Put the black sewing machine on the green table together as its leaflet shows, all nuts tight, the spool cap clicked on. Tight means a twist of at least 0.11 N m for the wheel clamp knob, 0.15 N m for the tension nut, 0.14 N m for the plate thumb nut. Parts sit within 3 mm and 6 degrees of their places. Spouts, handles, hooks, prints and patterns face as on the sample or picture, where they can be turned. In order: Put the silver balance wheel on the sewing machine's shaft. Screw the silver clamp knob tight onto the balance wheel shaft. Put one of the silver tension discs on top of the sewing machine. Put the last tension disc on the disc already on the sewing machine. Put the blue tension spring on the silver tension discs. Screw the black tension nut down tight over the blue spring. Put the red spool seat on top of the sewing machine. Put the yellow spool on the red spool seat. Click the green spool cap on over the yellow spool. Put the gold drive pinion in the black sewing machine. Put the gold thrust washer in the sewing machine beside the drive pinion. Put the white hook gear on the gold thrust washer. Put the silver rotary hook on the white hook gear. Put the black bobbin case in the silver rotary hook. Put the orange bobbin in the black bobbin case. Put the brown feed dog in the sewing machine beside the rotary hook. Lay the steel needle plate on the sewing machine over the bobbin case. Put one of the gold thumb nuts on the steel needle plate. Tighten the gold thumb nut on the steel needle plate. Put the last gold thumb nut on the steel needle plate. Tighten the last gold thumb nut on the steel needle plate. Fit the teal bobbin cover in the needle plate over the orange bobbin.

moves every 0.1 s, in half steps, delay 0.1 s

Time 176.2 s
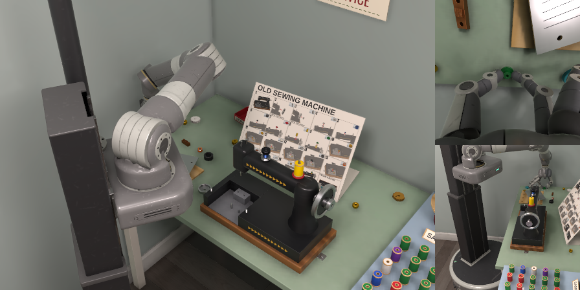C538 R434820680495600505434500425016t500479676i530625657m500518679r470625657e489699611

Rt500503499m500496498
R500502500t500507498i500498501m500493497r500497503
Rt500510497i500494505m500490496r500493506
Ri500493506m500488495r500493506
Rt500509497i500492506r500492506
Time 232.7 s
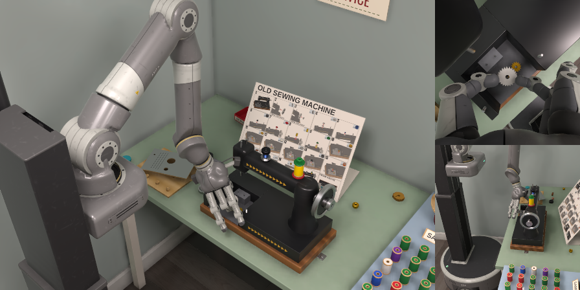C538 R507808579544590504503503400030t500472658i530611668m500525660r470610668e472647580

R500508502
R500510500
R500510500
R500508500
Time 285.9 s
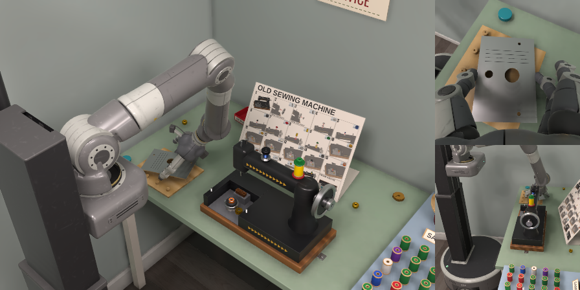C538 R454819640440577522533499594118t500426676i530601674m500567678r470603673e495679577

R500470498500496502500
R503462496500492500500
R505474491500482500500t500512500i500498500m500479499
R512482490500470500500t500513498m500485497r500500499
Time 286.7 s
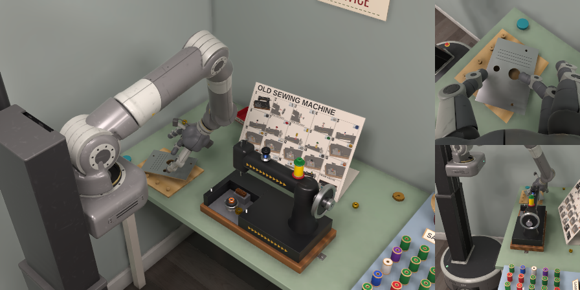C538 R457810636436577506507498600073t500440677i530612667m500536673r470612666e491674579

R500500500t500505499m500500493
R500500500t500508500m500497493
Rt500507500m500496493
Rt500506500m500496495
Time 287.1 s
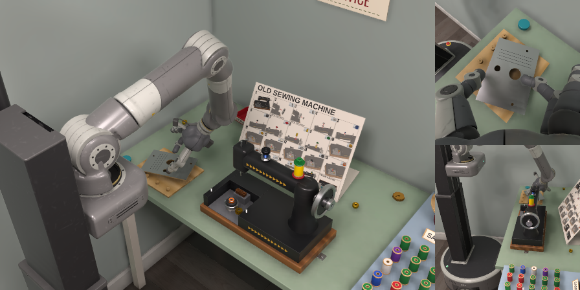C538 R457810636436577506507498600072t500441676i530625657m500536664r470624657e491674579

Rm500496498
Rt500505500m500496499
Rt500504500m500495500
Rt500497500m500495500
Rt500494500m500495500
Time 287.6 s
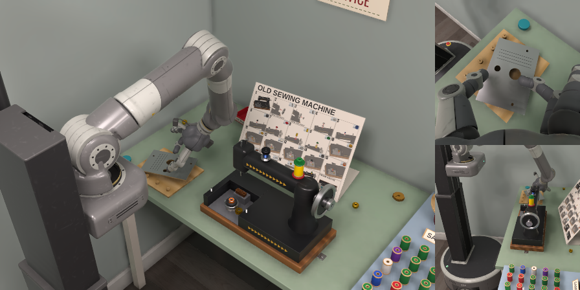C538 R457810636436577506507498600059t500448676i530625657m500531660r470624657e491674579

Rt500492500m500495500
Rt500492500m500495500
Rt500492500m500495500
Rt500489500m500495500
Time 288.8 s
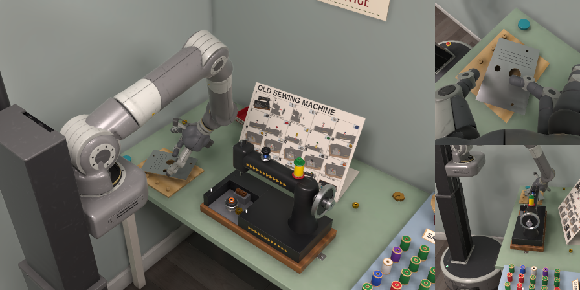C538 R457810636436577506507498600061t500428676i530625657m500513660r470624657e491674579

Rt500504500i500499501m500497498r500500501
Rt500511501i500495504m500492495r500496504
Rt500503500i500499500m500498500r500500501
Ri500501499r500501499
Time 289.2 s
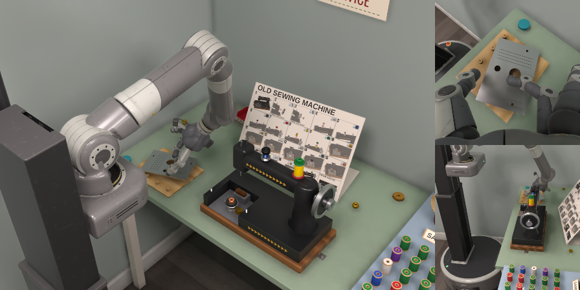C538 R457810636436577506507498600052t500432676i530623658m500507658r470624658e491674579

hold
Rt500497499
Rt500496500
Rt500492500
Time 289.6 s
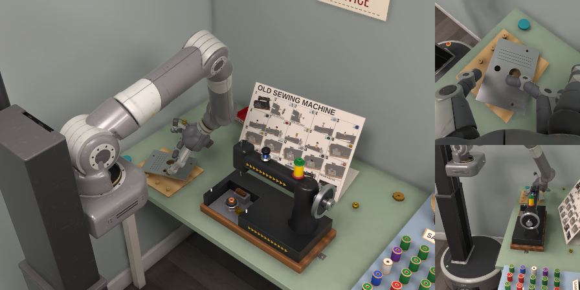C538 R457810636436577506507498600050t500432676i530624657m500506660r470622659e491674579

Rt500498501i500497502m500494497r500501499
Rt500507502i500493506m500489493r500497502
Rt500514502i500492506m500487491r500494505
Ri500492506m500491494r500493505
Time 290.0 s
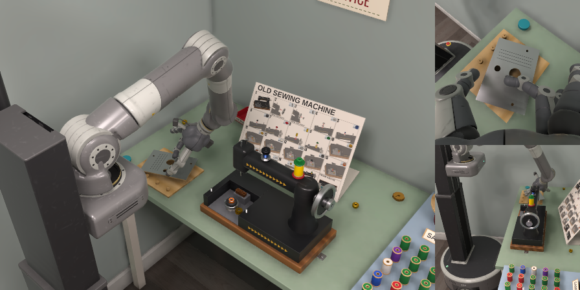C538 R457810636436577506507498600048t500429677i530621660m500501657r470619662e491674579

Ri500492506m500496498r500495504
Rt500505500i500492505m500500501r500496503
Ri500492505r500499501
Rt500501500i500492505
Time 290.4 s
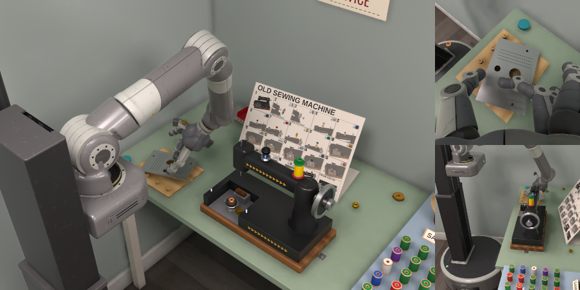C538 R457810636436577506507498600028t500441678i530611667m500493652r470609670e491674579

Ri500492505r500499500
Ri500492505
Ri500491504r500498501
Ri500494503r500494503
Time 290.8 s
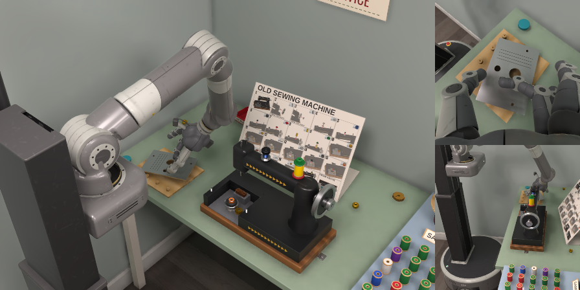C538 R457810636436577506507498600028t500442678i530601673m500493652r470607670e491674579

Ri500496502
Rr500495503
Rr500495503
hold
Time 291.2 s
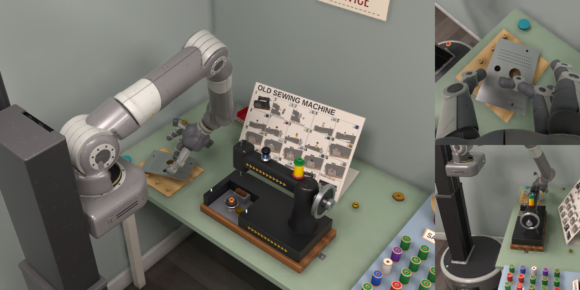C538 R457810636436577506507498600028t500442678i530595676m500493652r470602673e491674579

Rr500498501
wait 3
Rr500499500
hold
Rr500499500
Rr500498501
Rr500497501
hold
Rr500499500
hold
hold
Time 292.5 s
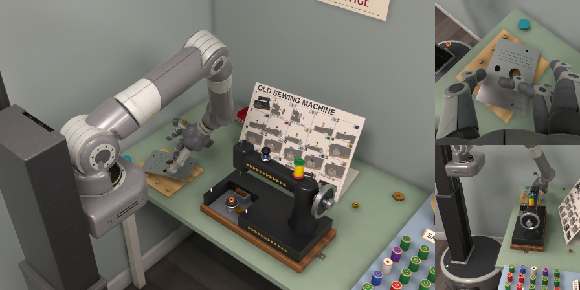C538 R457810636436577506507498600028t500442678i530595677m500493652r470594676e491674579

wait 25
Rt500496501m500501501
Rt500492501i500508496m500517516r500508496
Rt500481501i500517491m500560531r500520489
Rt500474499i500521488m500584524r500522487
Rt500477497i500516489m500567508r500519487
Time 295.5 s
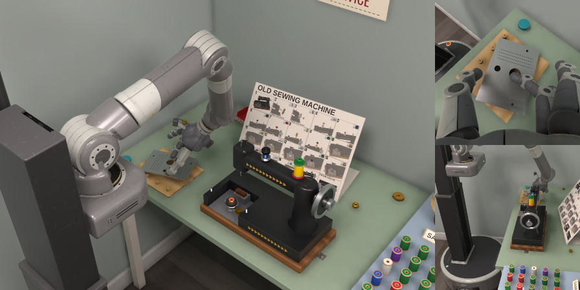C538 R457810636436577506507498600079t500429680i530607671m500531680r470608669e491674579

Rt500485496i500512491m500538495r500513490
Rt500491497i500510492m500519494
Rt500496499m500511497
Rt500499500
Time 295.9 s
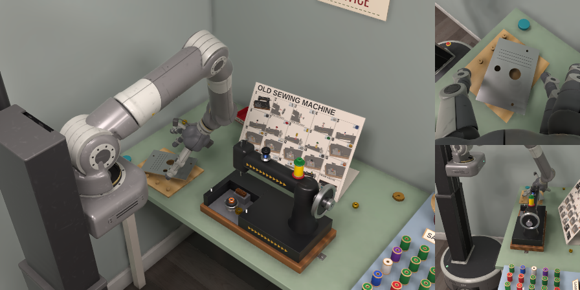C538 R457810636436577506507498600152t500408676i530623659m500587679r470625657e491674579

Rt500504500m500496500
R500502500500506500500t500511500m500488500
R498506502500512500500t500511499m500489499
R498508502500516500500t500507500m500498500
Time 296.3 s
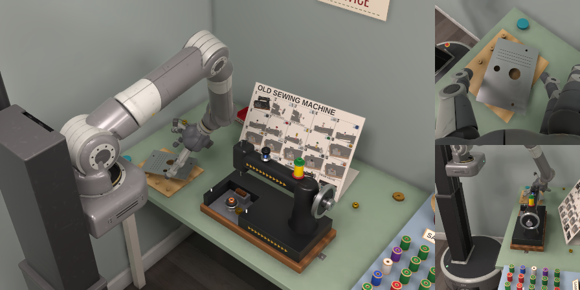C538 R457810636437577508510499599141t500416677i530625657m500580679r470625657e491674579

R498510502500520500500t500505501i500498502m500490502r500498501
R497510504500520500500t500498500i500499500m500497500r500499500
R498508502500518500500t500501499r500501499
R498508502502516500500t500502499i500501499
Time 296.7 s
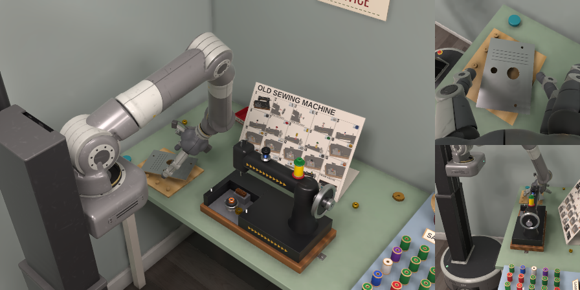C538 R456812637438577516524499597131t500420677i530622659m500574679r470623658e493674576

R498506502502512500500t500511502i500501499m500483502r500497503
R498504502500508500500t500501500i500505496m500501500r500500501
R498502502500506500500t500499499m500504499
R500502500500504500500
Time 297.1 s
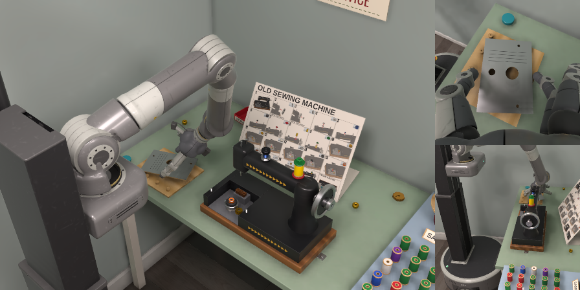C538 R455814638440577522532498595122t500425677i530621660m500570680r470624658e496675574

hold
R500500500r500501499
hold
hold
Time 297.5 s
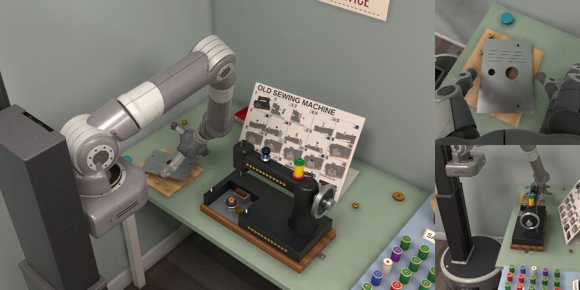C538 R455814638440577523534498594129t500422676i530623659m500575678r470623658e496675573

Rr500502498
hold
R500508500
R498518502
R497520504i500502498r500503497
R499514506
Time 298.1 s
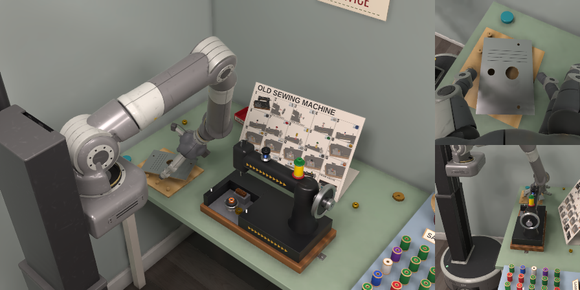C538 R455816638440577523533498594129t500422676i530623659m500575678r470623659e496677574

R501508506
R503504509i500503497
R504502511
R502502510
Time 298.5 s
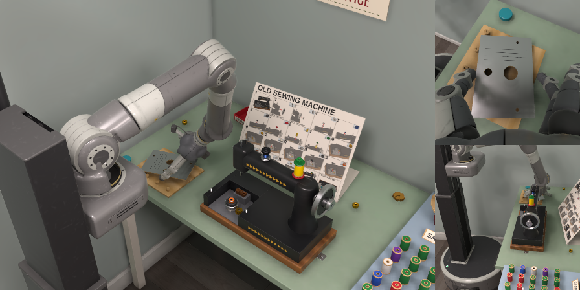C538 R455818639440577522533499594131t500421675i530622659m500575678r470622659e496679575

R493502505t500503501
R486504498
R488502496t500503501
hold
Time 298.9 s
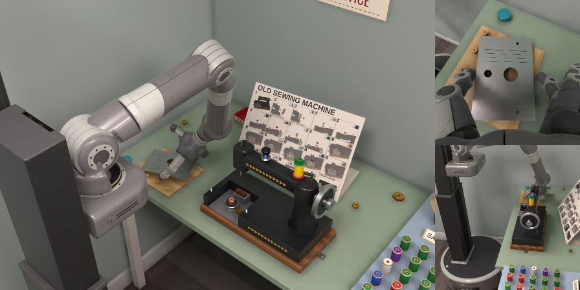C538 R454818640440577523533498594130t500422676i530622659m500575678r470622659e495680576

Rt500499500
Rt500499500
hold
R498504498
R499508496
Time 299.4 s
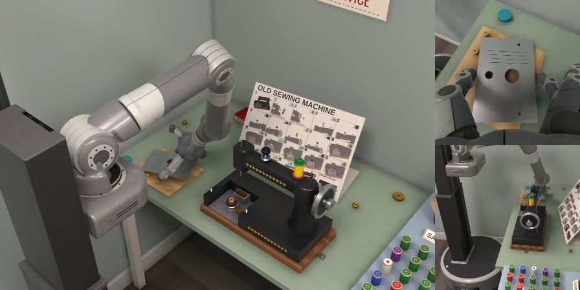C538 R454819640440577523533498594130t500422676i530622659m500575678r470622659e495679576

hold
hold
Rt500504500i500502498m500496500r500502498
Rt500505500m500495500
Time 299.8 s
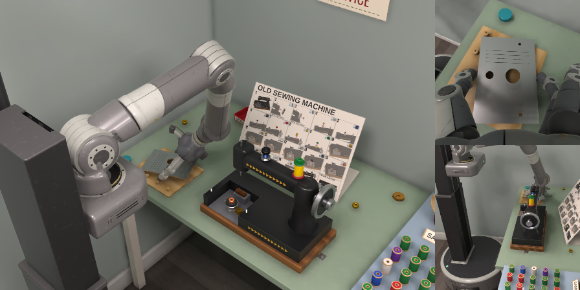C538 R453819640440577522534499594129t500422676i530622659m500575678r470622659e495680576

Rm500495500
R500502500m500499500
Rt500504500
Rt500504500m500501500
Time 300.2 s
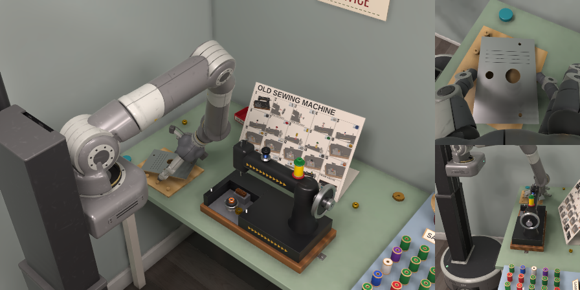C538 R453819640440577522534499594123t500425676i530621660m500572678r470621660e495680576

Rt500503501m500494501
Rt500510502i500500499m500483502r500500499
Rt500517502i500496503m500472501r500496503
Rt500519502i500493505m500472500r500493505
Rt500521502i500494504r500494504
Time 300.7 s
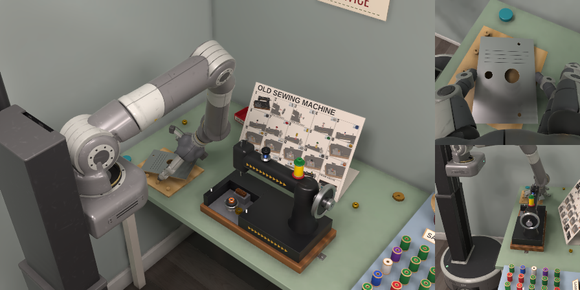C538 R453819640440577522534499594118t500426676i530615665m500567679r470615665e495680576

Ri500497502r500497502
Rt500520502i500499500m500473500r500499500
hold
hold
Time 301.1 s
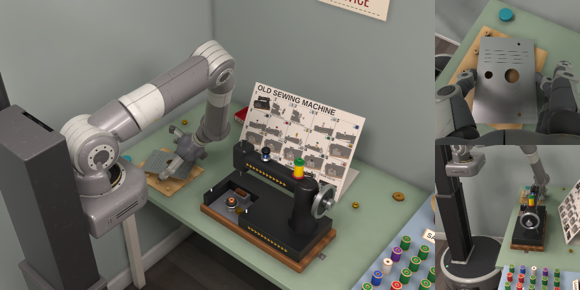C538 R453819640440577522534499594118t500426676i530604672m500567679r470607671e495680576

R500500500
hold
R500498500
R500496500i500505497r500502498
R500496500
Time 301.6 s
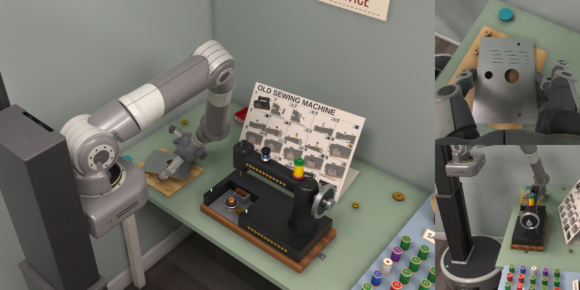C538 R453819640440577522533499594118t500426676i530602674m500567679r470605672e495680576

R500494500
R500492500
R500492500
R500492500
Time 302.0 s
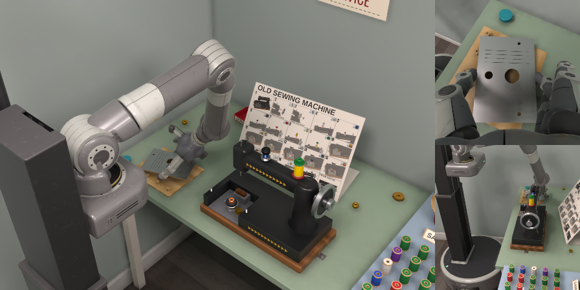C538 R453818640440577523533498594118t500426676i530606671m500567679r470602674e496679575

R500490500
hold
hold
R502494498
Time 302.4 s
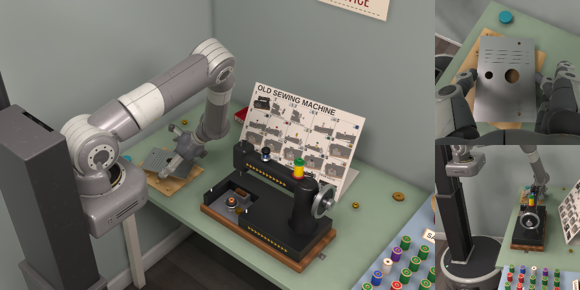C538 R453817640440577523533498594118t500426676i530607671m500567679r470602674e495678575

hold
hold
R500492500
R500484500
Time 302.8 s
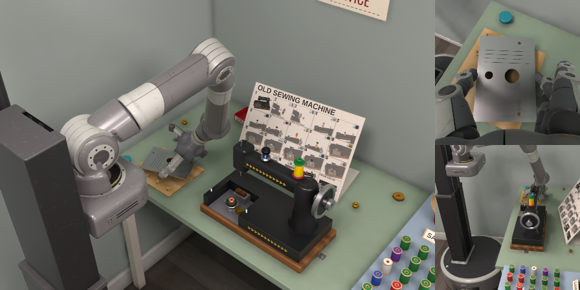C538 R453817640440577523533498594118t500426676i530607671m500567679r470602674e495678575

R500478498500498500500
R501476496500496500500
R503480496500490500500
R507486495500486500500
